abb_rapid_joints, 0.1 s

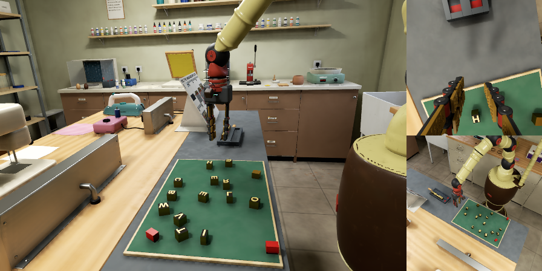R joints 6 17 32 88 0 43 79, 609 -62 100, 0 0 -100, -100 -8 0, 36. Torso joints 255. Base. Camera 246 772 400, 43 -84 -32, -89 -45 -4
MoveAbsJ [6.1,17.3,32.0,87.7,-0.2,42.5,79.3], vmax, fine, tool0;
g_MoveTo 35.6;
Set_torso [255.0];
Set_base [0.0,0.0,0.0];

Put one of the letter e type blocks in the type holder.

MoveAbsJ [-0.7,14.6,33.0,90.9,0.2,41.5,88.2], vmax, fine, tool0;
